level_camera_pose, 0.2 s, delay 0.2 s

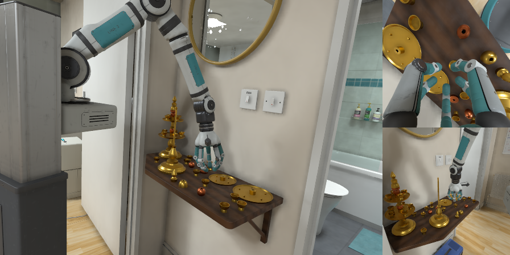R 105 300 891, 19 98 -8, -53 17 83, 41, tips 0 -29 146, 27 -9 146, 17 23 146, -17 23 146, -27 -9 147. Base. Camera 384, 1 16 99, 100 -9 0
R526575473519598492447517583041t500500500i500500500m500500500r500500500l500500500 B500500500

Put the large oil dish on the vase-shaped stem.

R549580466514599494446513583041m500500501r500501500
